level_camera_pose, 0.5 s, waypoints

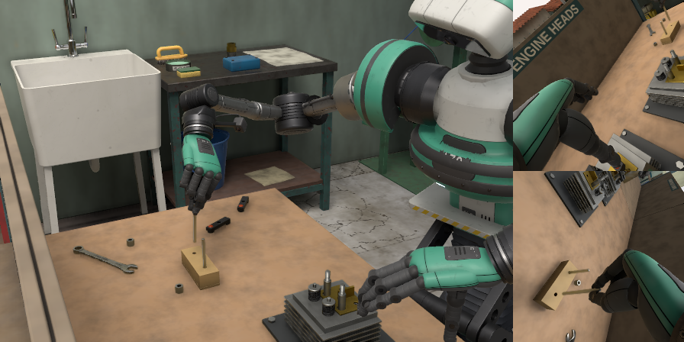R -131 519 1084, -35 92 -18, 46 0 -89, 0, tips 15 39 125, 16 55 126, 6 44 67, -10 41 60, -22 40 55. L 188 476 653, -35 94 5, 91 35 -22, 96, tips 15 12 123, 21 -106 124, 4 -106 125, -13 -107 122, -28 -104 102. Base. Camera 1441, -1 38 92, 100 2 0
R467630521465592482546500411000t500500500i500500500m500500500r500500500l500500500 L547619413465594505591535478096t500500500i500500500m500500500r500500500l500500500 B500500500

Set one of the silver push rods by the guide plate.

R483612509466592482546500411000t501507498i501493498
